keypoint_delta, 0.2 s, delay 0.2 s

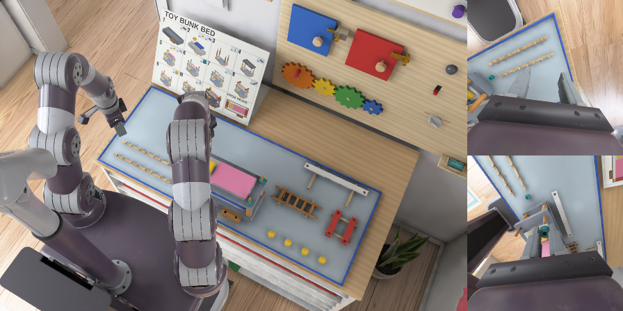R -106 1253 642, 1 100 -1, 69 0 73, 19. L -391 1320 743, 0 100 0, -47 0 88, 56. Base. Camera 2188, -1 90 43, 100 1 0

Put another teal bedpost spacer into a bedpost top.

R499507501505499510491499495 L500500500 B500500500
